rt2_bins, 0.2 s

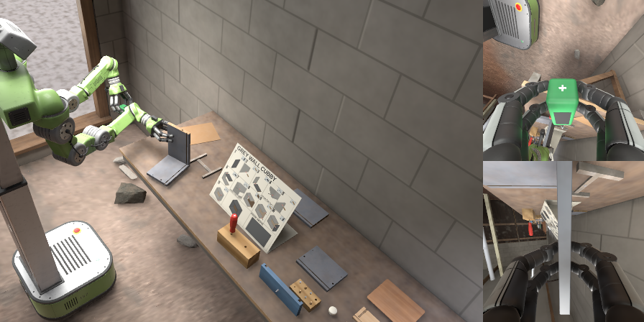R 614 -203 970, 29 -95 -15, 96 29 0, 8, tips 19 -10 145, 18 14 146, -18 13 146, -18 -11 146. L 578 219 895, -2 -49 -87, 95 26 -17, 35, tips 19 24 146, 18 -27 145, -18 -26 146, -18 24 145. Base. Camera -293 -1588 2340, 53 52 -67, 75 -65 8

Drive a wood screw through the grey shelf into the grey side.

0 128 128 130 128 128 128 255 128 128 128 128 128 128 128 128 128 128 128 128 128 128 128 128 128 128 214 128 128 128 128 128 128 128 128 128 128 128 128 128 128 128
